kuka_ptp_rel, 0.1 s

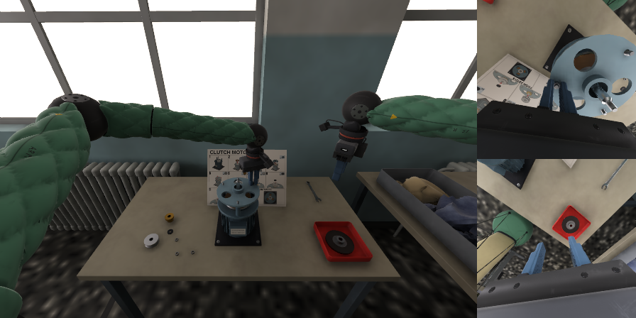R joints 115 65 -106 122 -78 90 6, 634 -329 372, 0 0 -100, 77 -64 0, 46. L joints 102 20 -107 97 99 -75 94, 759 -65 238, 0 0 -100, -34 94 0, 12. Torso joints 685. Base. Head 0 30. Camera 155 -5 708, 86 0 -51, 0 -100 0

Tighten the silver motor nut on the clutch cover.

R: PTP_REL {A1 -0.01, A2 0.00, A3 -0.01, A4 0.05, A5 -0.03, A6 -0.03, A7 0.04}
L: PTP_REL {A1 0.44, A2 -0.01, A3 -0.55, A4 0.15, A5 0.39, A6 0.42, A7 -1.97}
L: GRIP(0.2)
